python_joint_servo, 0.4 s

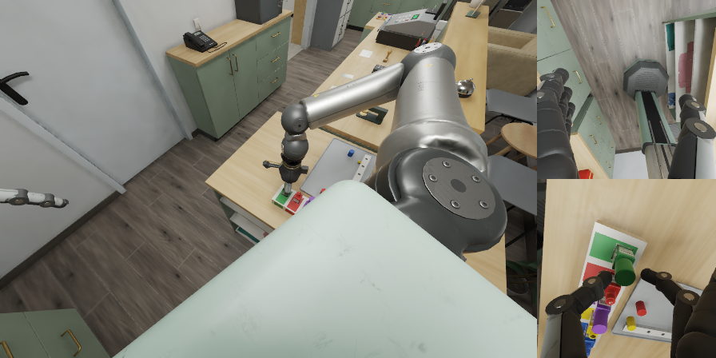R joints 96 69 -120 133 -72 -19 -164, 352 -331 974, 5 -6 -100, 70 -71 8, 34, tips 0 -27 145, 23 103 129, 0 25 147, -23 103 129. L joints 144 40 -132 110 -75 35 -121, 491 268 1254, 0 0 -100, 0 -100 0, 126, tips 0 76 145, 23 -74 147, 0 -74 147, -23 -74 147. Torso joints 865. Base. Head -38 57. Camera 110 -44 1578, 43 -34 -84, -62 -79 0
right.servo_j([1.682, 1.212, -2.092, 2.324, -1.258, -0.331, -2.854])
right.gripper.move(0.034)
right.move_thumb(0.000, -0.027, 0.145)
right.move_index(0.023, 0.103, 0.129)
right.move_middle(0.000, 0.025, 0.147)
right.move_ring(-0.023, 0.103, 0.129)
left.servo_j([2.516, 0.704, -2.311, 1.918, -1.301, 0.617, -2.108])
left.gripper.move(0.126)
left.move_thumb(0.000, 0.076, 0.145)
left.move_index(0.023, -0.074, 0.147)
left.move_middle(0.000, -0.074, 0.147)
left.move_ring(-0.023, -0.074, 0.147)
torso.move(0.865)
base.move(0.000, 0.000, 0.000)
head.move(-0.663, 0.994)

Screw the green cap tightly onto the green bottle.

right.servo_j([1.678, 1.206, -2.091, 2.326, -1.256, -0.335, -2.845])
right.gripper.move(0.025)
right.move_thumb(0.000, -0.023, 0.145)
right.move_index(0.023, 0.102, 0.129)
right.move_middle(0.000, 0.020, 0.147)
right.move_ring(-0.023, 0.102, 0.129)
